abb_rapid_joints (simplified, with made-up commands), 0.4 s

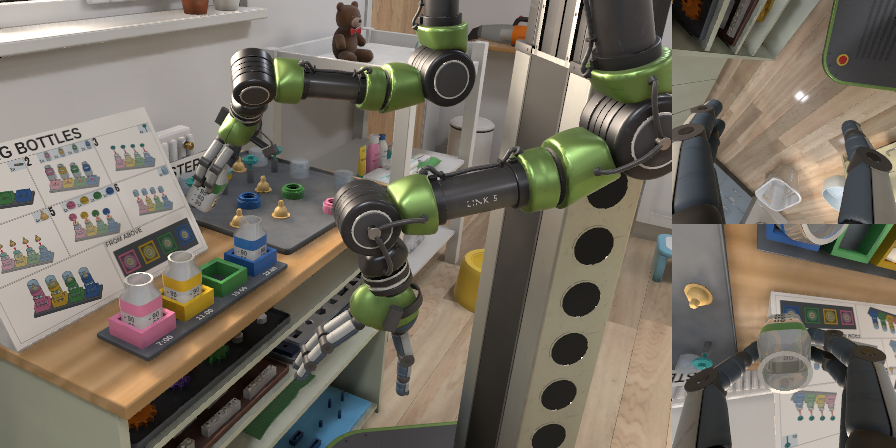R joints -7 -14 110 -39 -94 -52, 442 -259 152, 45 -5 -89, 39 91 14, 44, tips 0 -30 145, 12 31 146, -12 31 146. L joints 0 -29 107 0 -100 0, 258 219 48, 30 0 -95, -95 0 -30, 126, tips 0 75 145, 12 -74 147, -12 -74 147. Torso joints 713. Base. Camera 429 911 592, -18 -89 -41, -98 17 5
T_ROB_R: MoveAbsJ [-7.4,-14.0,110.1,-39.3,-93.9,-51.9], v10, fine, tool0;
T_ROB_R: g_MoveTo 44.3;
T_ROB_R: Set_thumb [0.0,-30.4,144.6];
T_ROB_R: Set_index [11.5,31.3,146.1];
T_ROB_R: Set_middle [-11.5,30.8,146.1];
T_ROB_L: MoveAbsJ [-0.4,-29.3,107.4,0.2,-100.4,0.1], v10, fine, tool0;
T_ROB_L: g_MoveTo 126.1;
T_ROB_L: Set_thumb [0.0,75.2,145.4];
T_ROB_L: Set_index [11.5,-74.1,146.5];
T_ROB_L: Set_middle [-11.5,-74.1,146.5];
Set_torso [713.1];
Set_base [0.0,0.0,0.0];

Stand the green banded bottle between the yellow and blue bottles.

T_ROB_R: MoveAbsJ [-14.6,-16.3,111.1,-43.9,-87.5,-62.1], v100, fine, tool0;
T_ROB_R: g_MoveTo 29.6;
T_ROB_R: Set_thumb [0.0,-15.1,140.7];
T_ROB_R: Set_index [11.5,18.1,143.2];
T_ROB_R: Set_middle [-11.5,18.0,143.3];
Set_base [-0.1,0.0,0.0];
